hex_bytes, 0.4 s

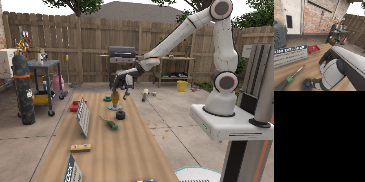R -93 321 1002, -26 94 -22, -77 -7 63, 44, tips 21 22 177, 22 112 178, 9 62 105, -14 57 94, -30 55 85. Camera 460, 1 28 96, 100 -4 0

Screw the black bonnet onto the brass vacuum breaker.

8356ADA2A8BB54E667AD2800800800800800800800800800800800800800800800
